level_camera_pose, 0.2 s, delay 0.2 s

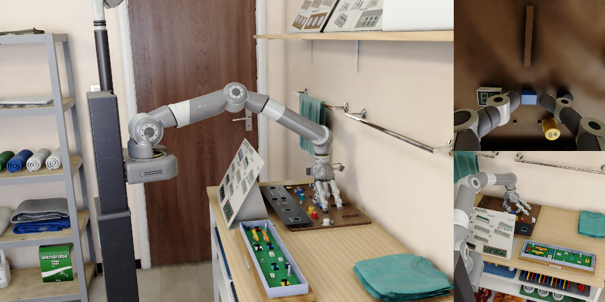R 376 702 1763, 1 100 -5, 16 -5 -99, 25, tips 0 -25 176, 30 124 157, 0 23 178, -30 124 157. Base. Camera 738, -1 26 97, 100 4 0
R594675691501600495516495401025t500500500i500500500m500500500r500500500 B500500500

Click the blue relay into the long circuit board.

R594676691501600495516495401026
